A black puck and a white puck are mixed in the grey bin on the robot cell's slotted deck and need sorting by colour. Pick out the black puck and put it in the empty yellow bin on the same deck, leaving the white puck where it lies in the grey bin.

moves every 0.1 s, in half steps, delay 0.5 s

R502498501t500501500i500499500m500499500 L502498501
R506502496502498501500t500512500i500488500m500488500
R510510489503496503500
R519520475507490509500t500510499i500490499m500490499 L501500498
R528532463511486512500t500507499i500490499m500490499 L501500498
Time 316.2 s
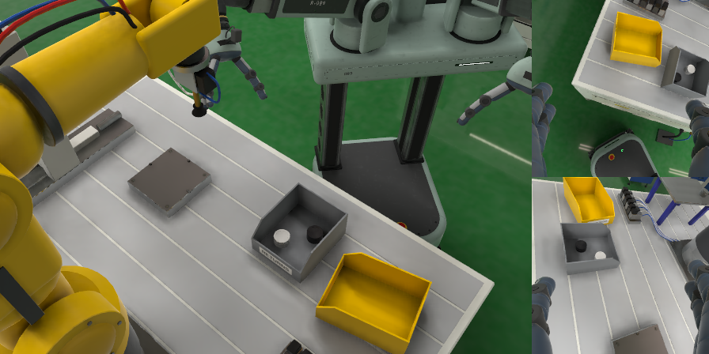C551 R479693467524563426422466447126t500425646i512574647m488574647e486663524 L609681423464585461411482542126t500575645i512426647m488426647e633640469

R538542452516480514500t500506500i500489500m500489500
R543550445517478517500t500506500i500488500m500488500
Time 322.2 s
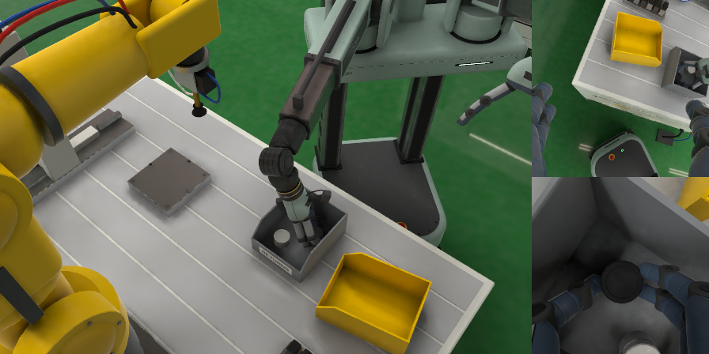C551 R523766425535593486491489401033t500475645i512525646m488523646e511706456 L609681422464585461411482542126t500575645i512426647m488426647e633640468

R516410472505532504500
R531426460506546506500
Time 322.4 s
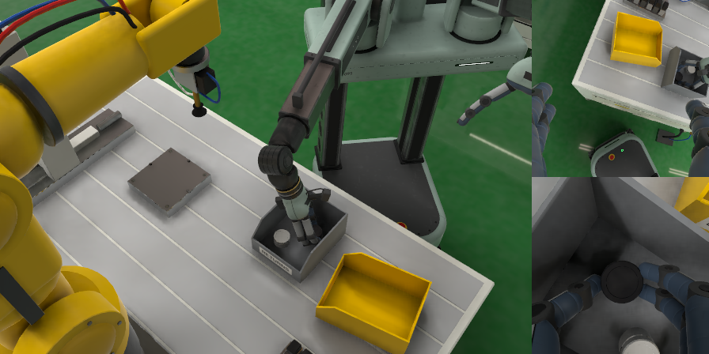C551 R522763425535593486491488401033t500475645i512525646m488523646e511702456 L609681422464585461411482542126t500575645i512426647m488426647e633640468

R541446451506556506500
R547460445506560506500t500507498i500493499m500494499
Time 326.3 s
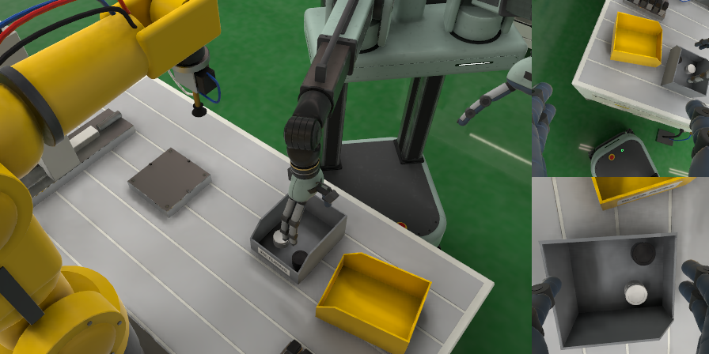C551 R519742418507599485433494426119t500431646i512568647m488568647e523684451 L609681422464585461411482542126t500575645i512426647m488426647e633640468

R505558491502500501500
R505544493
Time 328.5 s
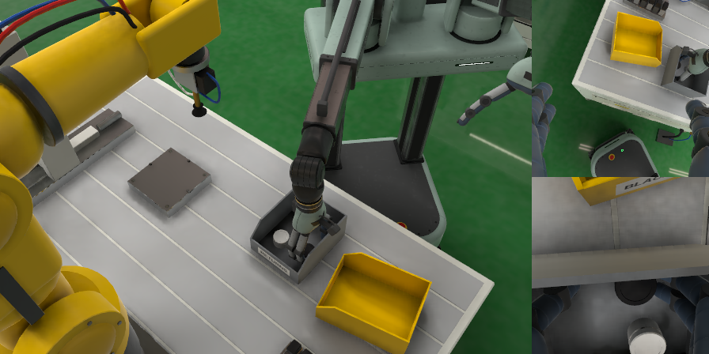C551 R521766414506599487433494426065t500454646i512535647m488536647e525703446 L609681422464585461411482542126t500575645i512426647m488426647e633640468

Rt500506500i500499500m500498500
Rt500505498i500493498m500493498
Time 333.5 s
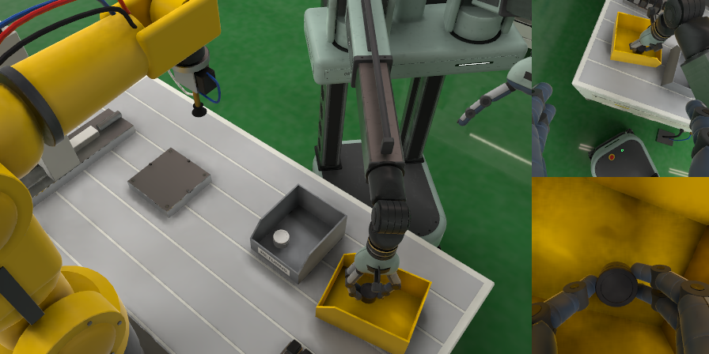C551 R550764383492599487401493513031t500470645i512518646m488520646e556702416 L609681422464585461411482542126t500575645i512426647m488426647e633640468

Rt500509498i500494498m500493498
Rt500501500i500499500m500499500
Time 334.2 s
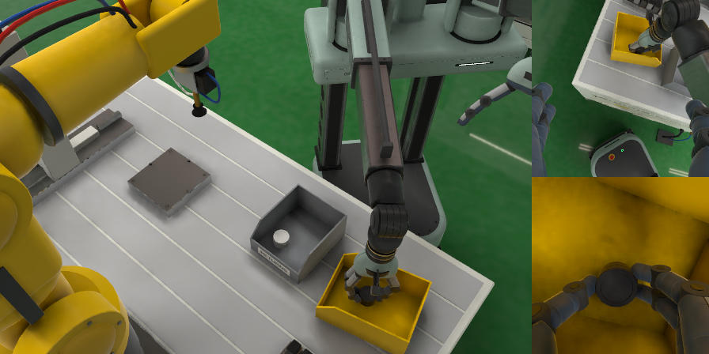C551 R550766383492599487401493513033t500469646i512519647m488520647e556703416 L609681422464585461411482542126t500575645i512426647m488426647e633640468

Rt500502500i500505500
R499490502t500501500i500504500m500504500
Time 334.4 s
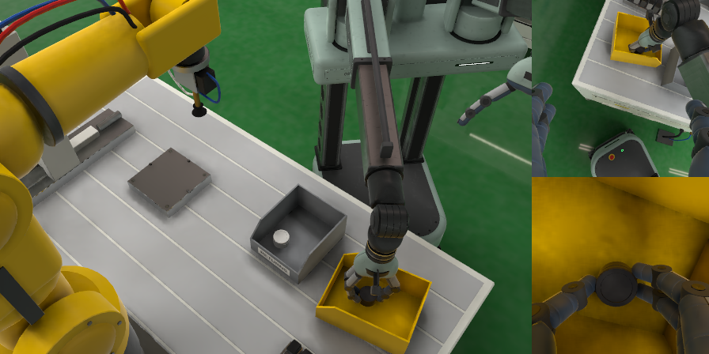C551 R550766383492599487401493513036t500468646i512520646m488522647e556703416 L609681422464585461411482542126t500575645i512426647m488426647e633640468

R501476503
R503454503t500492500i500510500m500510500
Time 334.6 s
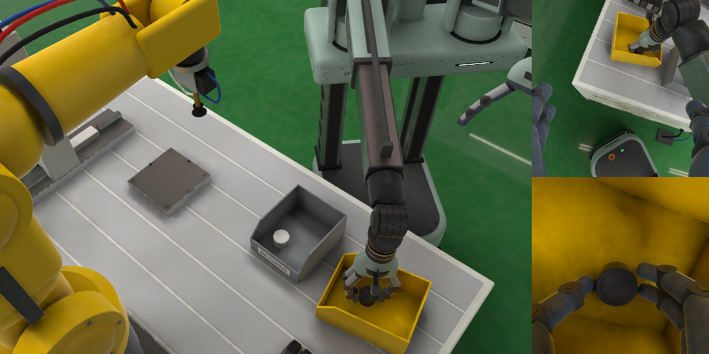C551 R550766383492599487401493513053t500461646i512531647m488532647e556703416 L609681422464585461411482542126t500575645i512426647m488426647e633640468

R504434506m500508500
R506416508498500499500
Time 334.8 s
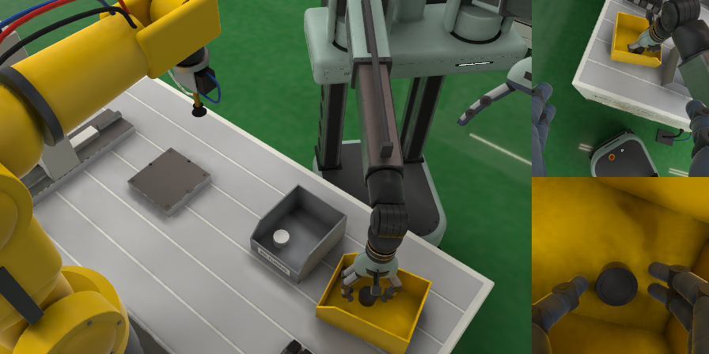C551 R550766383492599487401493513058t500461646i512536647m488536647e556703416 L609681422464585461411482542126t500575645i512426647m488426647e633640468

R504400512492500497500
R504396518482500496500
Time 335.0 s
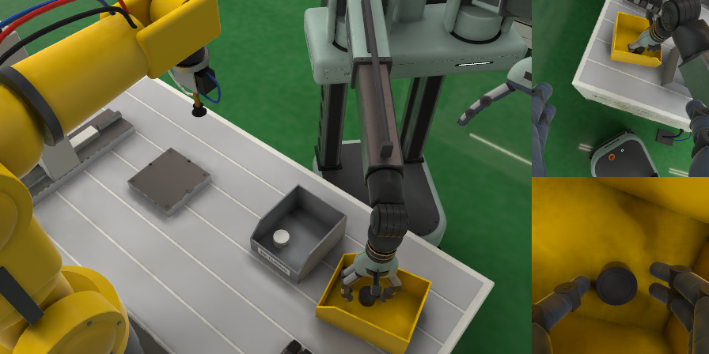C551 R550763383492599487401493513061t500460646i512538647m488538647e555702416 L609681422464585461411482542126t500575645i512426647m488426647e633640468

R503404527470500494500
R504414537464498494500
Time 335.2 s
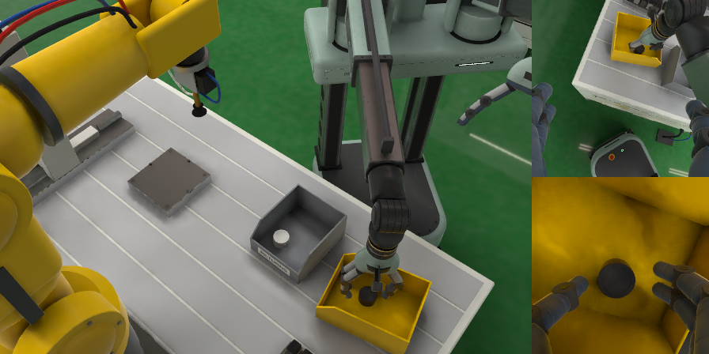C551 R550759383492599487401493513071t500455646i512544647m488544647e556697417 L609681422464585461411482542126t500575645i512426647m488426647e633640468

R504420544462498493500
R501430545466498494500
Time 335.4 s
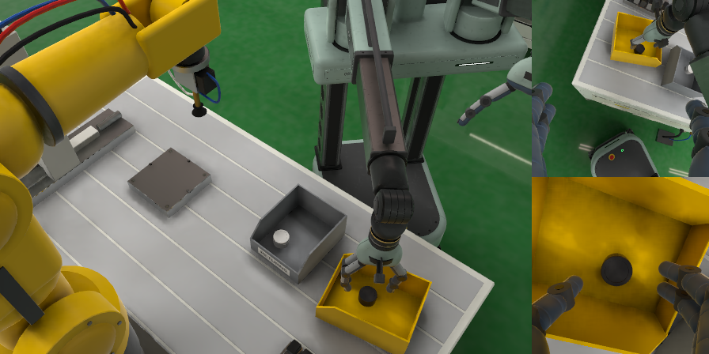C551 R551751384492599485401494513075t500453646i512546647m488545647e556690418 L609681422464585461411482542126t500575645i512426647m488426647e633640468

R501444540476498496500
R500460530
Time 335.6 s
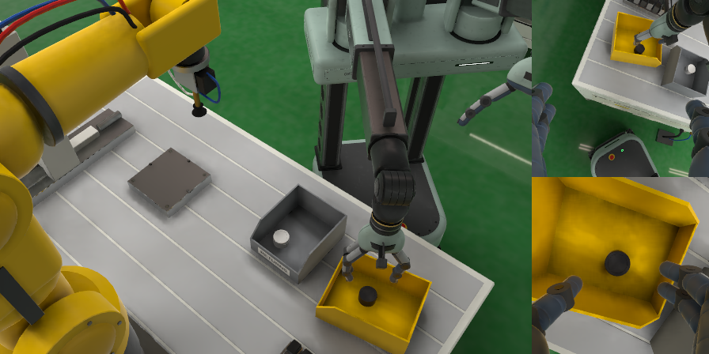C551 R551740387494597475401498513075t500453646i512546647m488545647e555684425 L609681422464585461411482542126t500575645i512426647m488426647e633640468

hold
R502492505498500499500
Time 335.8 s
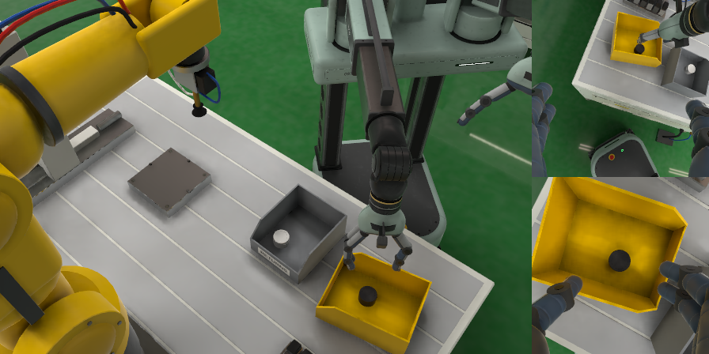C551 R551735390496594466401500513075t500453646i512546647m488545647e555679435 L609681422464585461411482542126t500575645i512426647m488426647e633640468

R502498501
hold
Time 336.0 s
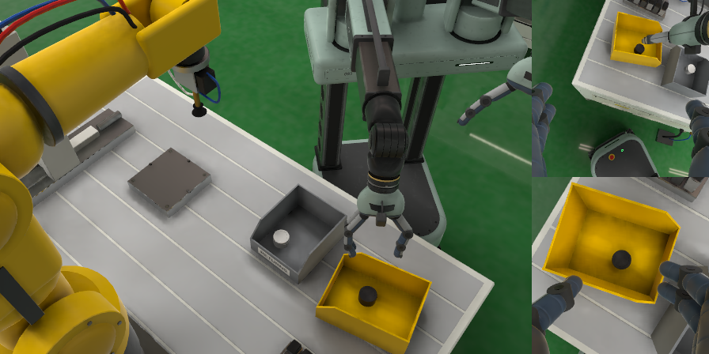C551 R551728394498590457401503512075t500453646i512546647m488545647e554677444 L609681422464585461411482542126t500575645i512426647m488426647e633640468

hold
hold
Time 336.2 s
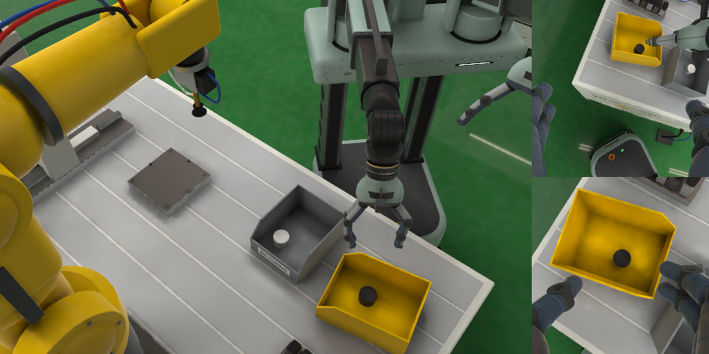C551 R551727395498590456401503511075t500453646i512546647m488545647e554675446 L609681422464585461411482542126t500575645i512426647m488426647e633640468

hold
hold
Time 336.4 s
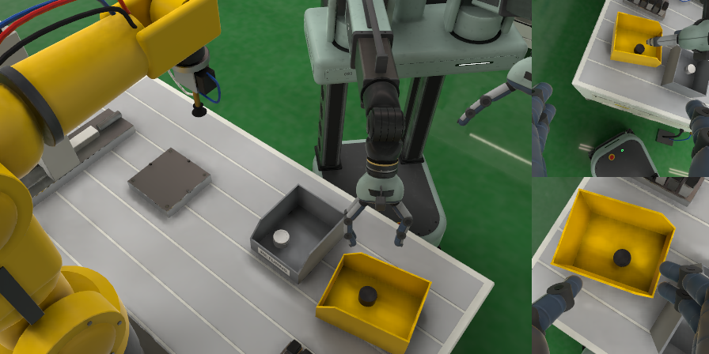C551 R552727395498590456401503512075t500453646i512546647m488545647e554675447 L609681422464585461411482542126t500575645i512426647m488426647e633640468

hold
hold
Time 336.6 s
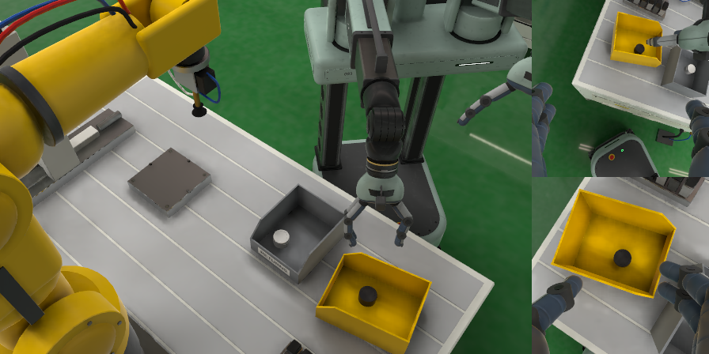C551 R552727395498590456401503512075t500453646i512546647m488545647e554675447 L609681422464585461411482542126t500575645i512426647m488426647e633640468

hold
hold
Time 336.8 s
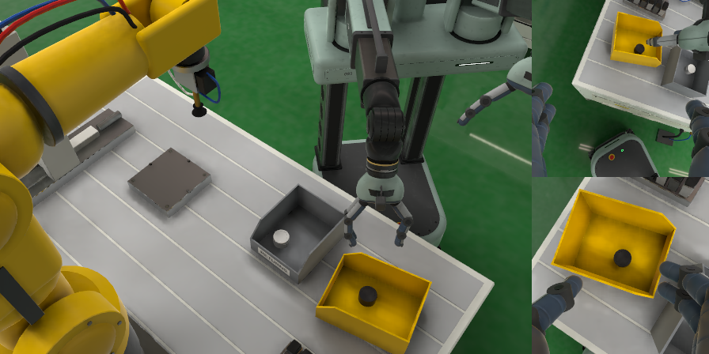C551 R552727395498590456401503512075t500453646i512546647m488545647e554675447 L609681422464585461411482542126t500575645i512426647m488426647e633640468

hold
hold
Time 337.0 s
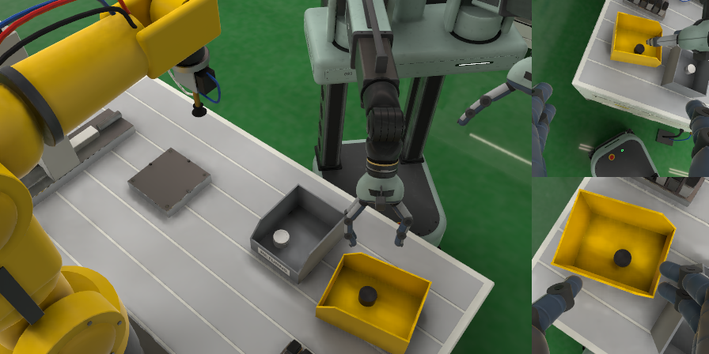C551 R552727395498590456401503512075t500453646i512546647m488545647e554675447 L609681422464585461411482542126t500575645i512426647m488426647e633640468

hold
hold
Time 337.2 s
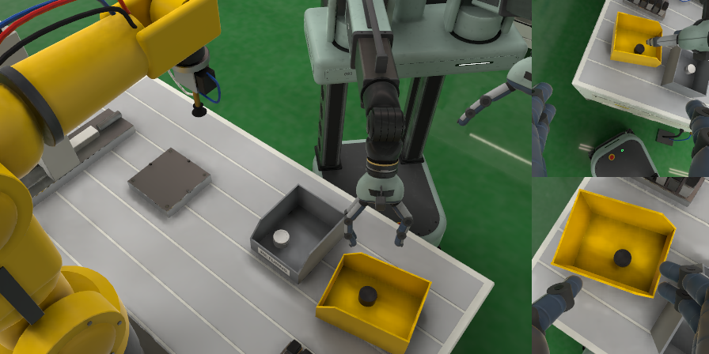C551 R552727395498590456401503512075t500453646i512546647m488545647e554675447 L609681422464585461411482542126t500575645i512426647m488426647e633640468

done
